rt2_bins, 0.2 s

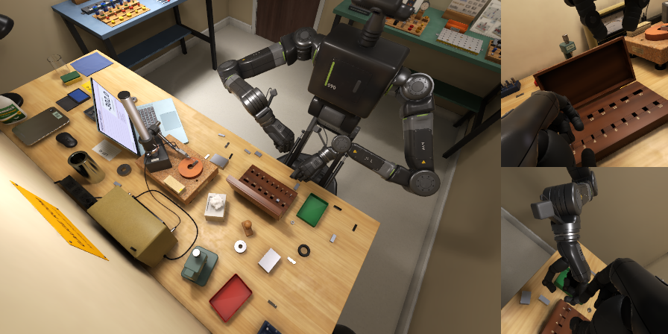R 393 -61 997, -3 13 -99, -9 99 13, 10, tips 15 29 124, 16 65 125, 7 44 74, -10 40 66, -22 39 59. L 382 16 868, 15 -37 -92, -98 9 -20, 14, tips 17 -27 106, 17 -67 108, 6 -43 74, -10 -41 66, -21 -39 59. Base. Camera 926 139 1712, -45 -29 -84, -59 80 4

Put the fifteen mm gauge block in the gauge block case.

0 128 128 128 128 128 128 228 128 128 128 128 128 128 128 128 128 128 128 128 128 128 128 128 131 123 138 120 102 218 128 128 128 128 128 128 128 128 128 128 128 128 128 128 128 128 128 128
